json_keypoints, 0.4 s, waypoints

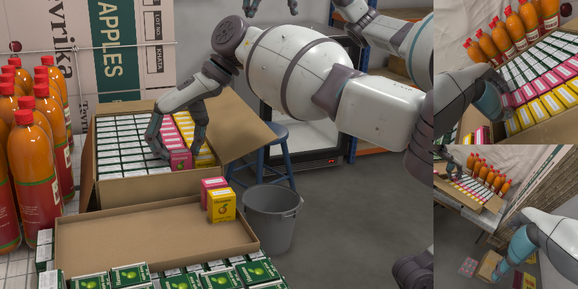R 452 -559 427, 0 0 -100, 100 0 0, 119, tips 21 -14 152, 30 130 154, 6 130 155. L 840 -82 223, 2 0 -100, -100 1 -2, 44, tips 21 -26 153, 34 -90 154, 9 -90 154. Base. Camera 992 775 622, -24 -88 -41, -96 26 0
{"right": {"points": [451.7, -559.3, 547.0, 382.2, -559.3, 427.0, 521.2, -559.3, 427.0], "thumb": [21.3, -13.6, 151.9], "index": [29.9, 129.6, 153.6], "middle": [5.8, 130.3, 154.5]}, "left": {"points": [837.6, -82.8, 343.3, 808.2, -81.8, 222.7, 871.7, -82.7, 223.9], "thumb": [21.2, -25.7, 153.3], "index": [33.7, -89.6, 154.4], "middle": [9.1, -89.7, 154.2]}, "base": [0.0, 0.0, 0.000]}

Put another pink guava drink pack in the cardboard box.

{"right": {"points": [451.4, -559.4, 547.1, 382.0, -559.3, 427.1, 521.0, -559.3, 427.1], "thumb": [21.2, -13.5, 151.9]}, "left": {"points": [837.4, -82.6, 343.7, 806.0, -81.6, 223.1, 873.7, -82.6, 224.4], "thumb": [21.2, -23.1, 153.3], "index": [33.8, -92.5, 154.3], "middle": [9.1, -92.6, 154.2]}, "base": [-0.1, 0.0, 0.000]}
